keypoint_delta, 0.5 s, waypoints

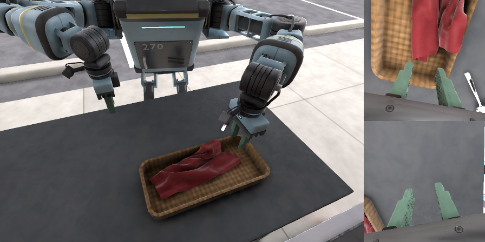R -229 410 464, -1 100 0, -35 0 94, 35. L 181 438 348, 0 100 -1, -33 1 94, 36. Base. Camera 552, 1 72 69, 100 -2 0

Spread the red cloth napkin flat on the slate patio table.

R500500500 L463500517502500503496500501 B530501530
